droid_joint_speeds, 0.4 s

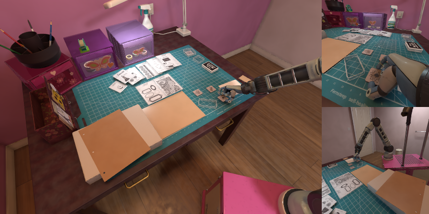R joints -27 25 -4 118 86 43 -78, 722 307 773, -42 44 -79, 72 69 0, 25, tips 13 14 91, 13 66 92, 5 38 54, -8 34 49, -18 34 44. Camera 50 507 1454, 61 14 -78, 23 -97 0

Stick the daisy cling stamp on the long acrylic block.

[-0.09, -0.23, 0.06, 0.22, 0.64, -0.34, -0.01, 0.87, 0.000, 0.000, 0.000, 0.000, 0.000, 0.000, 0.000, -0.002, 0.002, 0.000, 0.003, 0.000, -0.001, -0.001, 0.002]
